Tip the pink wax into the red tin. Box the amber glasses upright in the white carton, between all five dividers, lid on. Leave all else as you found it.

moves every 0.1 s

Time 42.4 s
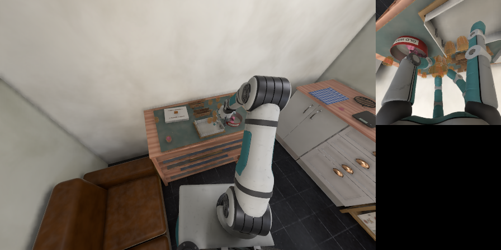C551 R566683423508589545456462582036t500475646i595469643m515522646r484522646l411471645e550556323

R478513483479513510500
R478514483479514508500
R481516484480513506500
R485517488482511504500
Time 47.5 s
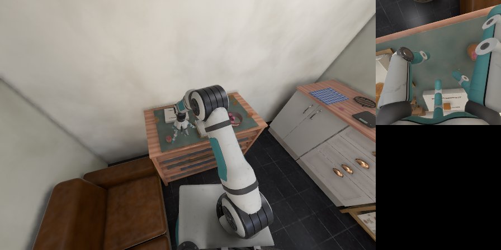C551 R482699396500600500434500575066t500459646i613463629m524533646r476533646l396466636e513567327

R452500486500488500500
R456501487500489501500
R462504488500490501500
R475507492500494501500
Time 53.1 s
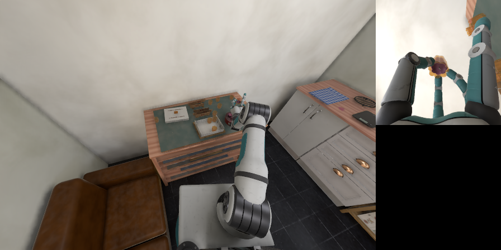C551 R605676456531492595405507531036t500475645i600467640m516521645r485521645l411471645e568600343

R503512500517502489500
R499510498513501492500
R499506499508500495500
R499502499504500498500
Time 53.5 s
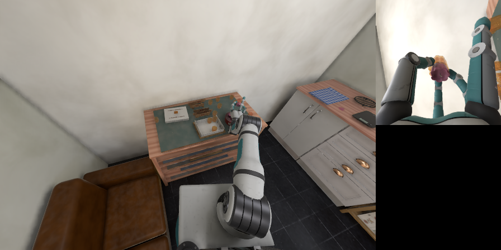C551 R607680457530466589408514536036t500475645i600467640m516521645r485521645l411471645e569619344

hold
hold
hold
hold
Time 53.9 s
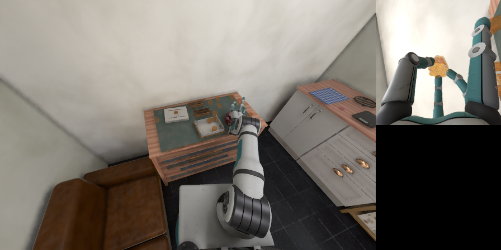C551 R607681457530465589408513536036t500475645i600467640m516521645r485521645l411471645e569620344

hold
R499498498
hold
hold
hold
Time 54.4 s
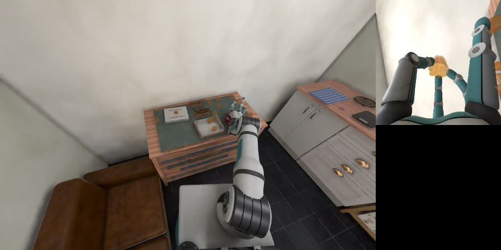C551 R607680457530465589408513536036t500475645i600467640m516521645r485521645l411471645e569620345

R500496499498499503500
R499494499496498507500
R498489498492497512500
R497486497488497516500
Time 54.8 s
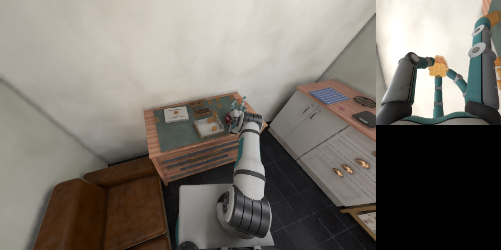C551 R606679457530471591406508534036t500475645i600467640m516521645r485521645l411471645e569611344

R493483494486497520500
R488486491484497523500
R480489486484497524500
R472493480484498525500
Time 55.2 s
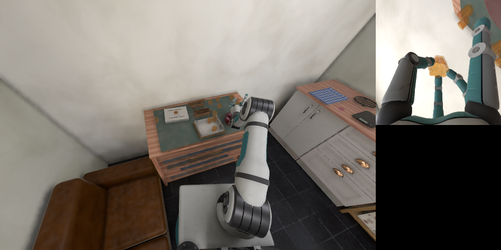C551 R601674453529506595407481530036t500475645i600467640m516521645r485521645l411471645e565585339

R464497475484499525500
R458500472483500525500
R456501471483501525500
R456501471483503524500
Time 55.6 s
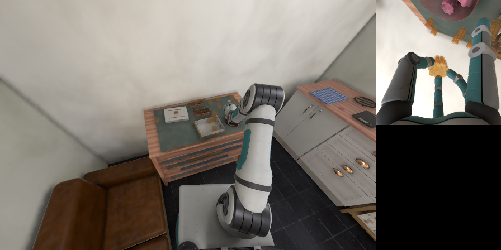C551 R583675441521539590420455538036t500475645i600467640m516521645r485521645l411471645e557565330

R457501472482504523500
R457501472481505522500
R459503473480507520500
R460506475480509519500
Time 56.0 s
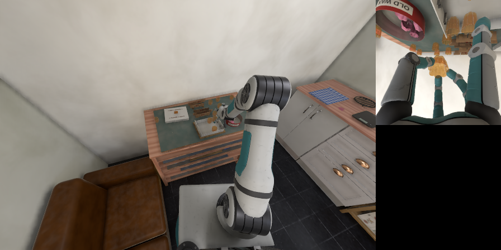C551 R564677429510568573441445559036t500475645i600467640m516521645r485521645l411471645e549554321

R463509478480510517500
R466511480480511515500
R466512481479512513500
R464513480478513511500
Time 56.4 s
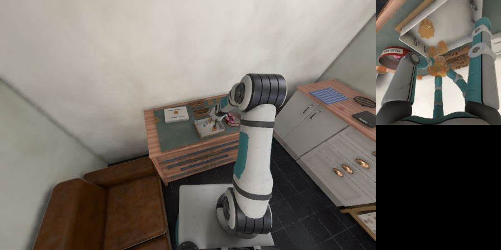C551 R548683418502588548466456583036t500475645i600467640m516521645r485521645l411471645e544552320

R465514480477514509500
R467514480477514507500
R471516483479514504500
R476517487481513502500
